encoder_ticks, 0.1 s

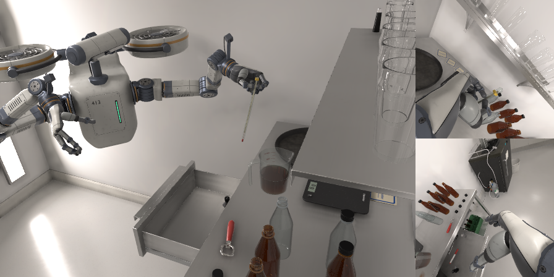R joints 89 57 -46 130 -98 90 -47, 405 -85 488, 25 79 -56, 77 -51 -38, 96, tips 15 -12 123, 21 106 124, 4 106 125, -13 107 122, -28 104 102. L joints 73 74 -31 91 -131 68 -62, 546 469 589, 94 -27 -22, -23 -95 19, 0, tips 18 -35 105, 19 -54 108, 7 -45 63, -11 -43 55, -22 -42 50. Torso joints 589. Camera 1475 -11 1013, -82 27 -50, 34 94 -6
3058,2691,1521,3532,935,3076,1509,96,15,-12,123,21,106,124,4,106,125,-13,107,122,-28,104,102,2879,2895,1698,3086,560,2820,1340,0,18,-35,105,19,-54,108,7,-45,63,-11,-43,55,-22,-42,50,589

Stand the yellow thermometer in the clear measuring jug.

3058,2691,1521,3532,936,3076,1509,96,15,-12,123,21,106,124,4,106,125,-13,107,122,-28,104,102,2858,2893,1696,3058,551,2731,1301,0,20,-48,99,22,-39,97,7,-45,63,-11,-43,55,-22,-42,50,589
